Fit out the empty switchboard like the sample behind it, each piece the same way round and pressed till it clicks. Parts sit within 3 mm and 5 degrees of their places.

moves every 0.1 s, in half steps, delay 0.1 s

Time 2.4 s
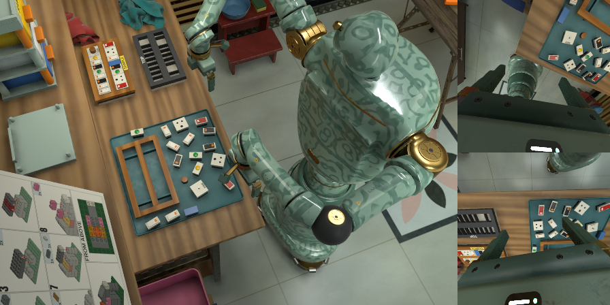C563 R482803479501600499554499416110e520708527 L515795378500600500446500584110e563736324

hold
L513498487
L531496467
R502498500 L552492446
L571490427
L584490414
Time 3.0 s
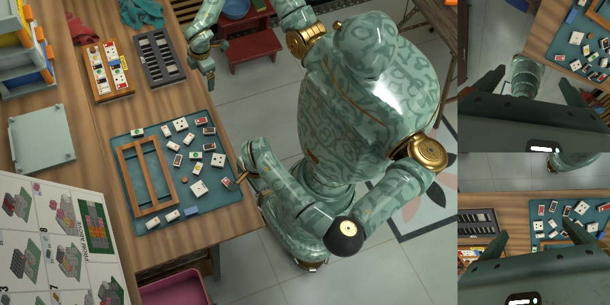C563 R482803479501600499553499416110e520708527 L523794369499600500446500584110e569735317

L590488406e602500420
L592488404e611502429
L592488404e621502437
L592488406e628504447
L592490404
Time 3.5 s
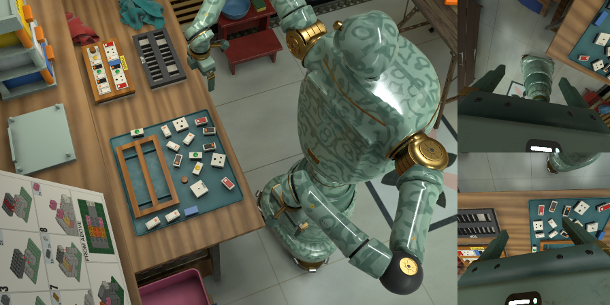C563 R482803479501600499554499416110e520708527 L547791344499600500446499584110e598734297

L592488404
L592488404
L592488404
L592488404
L584490412
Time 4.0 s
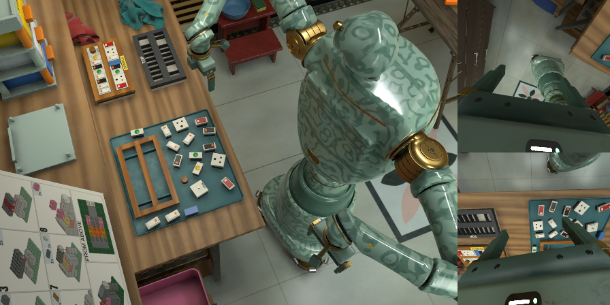C563 R482803479501600499553499416110e520708527 L572788319499600500446499584110e636737291

L571492425
L554494444
L536494462
L519496477
hold
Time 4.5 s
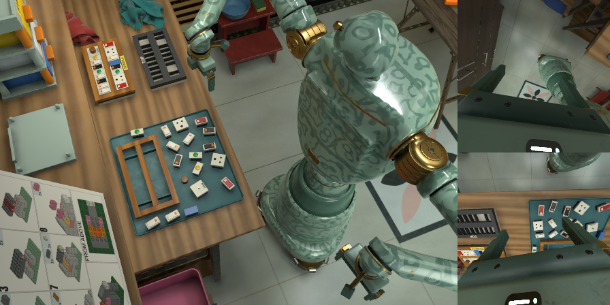C563 R482803479501600499553499416110e520708527 L587786303499600500446500584110e658740297

L502500498
hold
hold
B499498501
B498494503
B495487506
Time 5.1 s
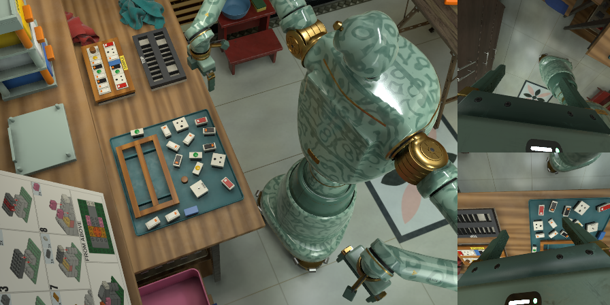C563 R482803479501600499554499416110e520708527 L588786303500600500446500584110e659740297

B493481510
B491475513
B489469516
R500500500 B487465518
B486461520
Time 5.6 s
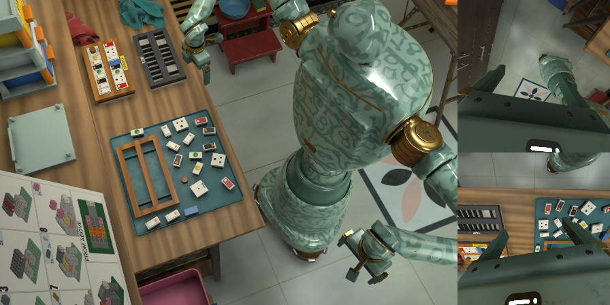C563 R476803487501600500558499418110e513708535 L590786315500600500442500582110e662740311

B485458521
B485456522
B484455523
B484455523
B485456523
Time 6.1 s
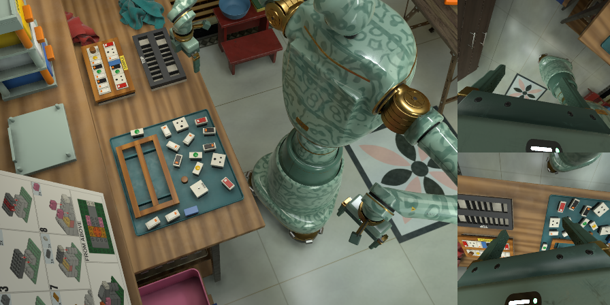C563 R466803500501600500564499423110e499708550 L594786339500600500436500577110e665740339

B485458521
B486461520
B487465518
B489469516
B491474513
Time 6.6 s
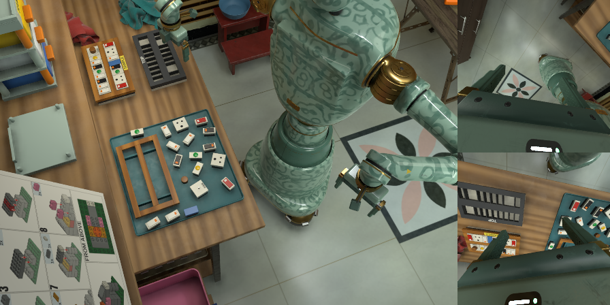C563 R455803511501600499570499428110e484708564 L595786360500600500430500572110e666740367

B493480510
B495486507
B497493504
hold
hold
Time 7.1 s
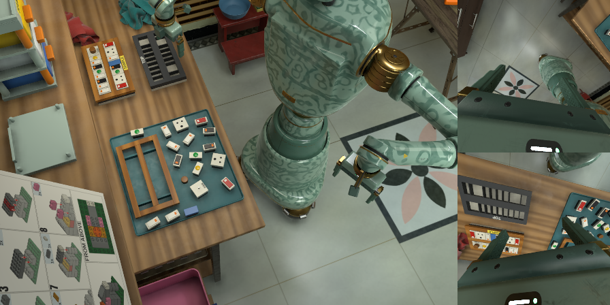C563 R451803515501600499572499430110e477708570 L595786368500600500428500570110e666740379

hold
hold
hold
R500504500e500492492 L500504500
R500516500e499498484 L500516500e498520498
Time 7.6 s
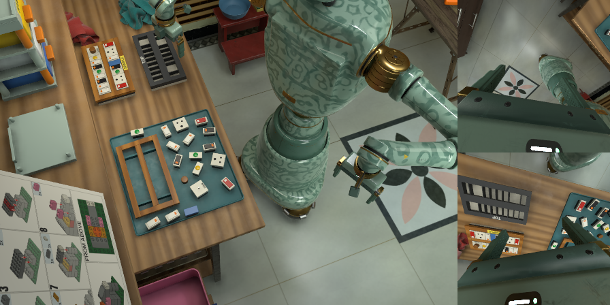C563 R451803515501600499572499430110e477708570 L595786368500600500428500570110e666740379

R500530500e499518488 L500532500e498536498
R500544500e496536494 L500546500e498546498
R500554498500500500500e492546494 L500554500500500500500e500548498
R500552500e494544494 L500550500e500546498
R502544500e498540496 L500544498e498544498
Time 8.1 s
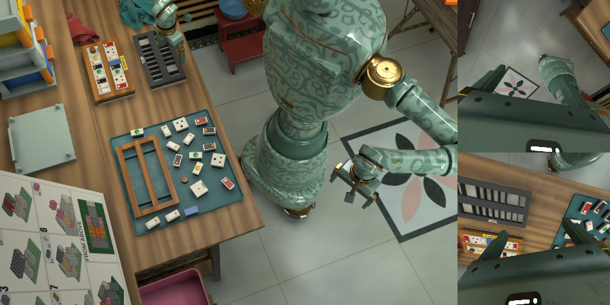C563 R451814515501600500572499430110e476714567 L595797368500600500428500570110e666750378

R500540500e500536496 L500542500e500542498
R500542500e498536494 L502542502e500540498
R500540500e500534494 L500538500e500538500
R502536502e502532496 L500536500e500534500
R502526502e506524496 L502528502e502528500
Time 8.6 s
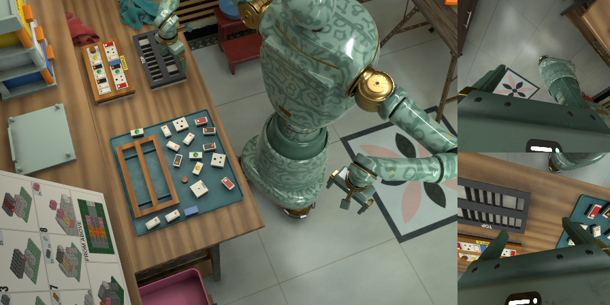C563 R451826515501600500572499430110e476724566 L595809367500600500428500570110e666761378

Re510514498 Le502514502
hold
hold
L500498500
hold
